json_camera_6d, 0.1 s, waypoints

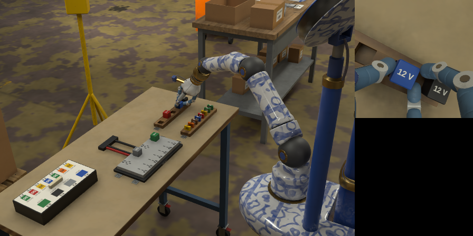R 16 -78 2086, -44 60 67, 52 -44 73, 29, tips 0 -33 147, 15 9 147, -15 9 147. Base. Camera 1023, -3 -86 -50
{"arm": {"position": [0.016, -0.078, 2.086], "rotation": [-0.733, -0.670, 0.116, 0.518, -0.440, 0.734], "gripper": 0.029, "thumb": [0.000, -0.033, 0.147], "index": [0.015, 0.009, 0.147], "middle": [-0.015, 0.009, 0.147]}, "base": [0.000, 0.000, 0.000]}

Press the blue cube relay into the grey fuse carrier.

{"arm": {"position": [0.016, -0.076, 2.087], "rotation": [-0.734, -0.669, 0.116, 0.518, -0.441, 0.734], "gripper": 0.018, "thumb": [0.000, -0.022, 0.143], "index": [0.004, 0.002, 0.140], "middle": [-0.004, 0.002, 0.140]}, "base": [0.000, -0.001, 0.000]}
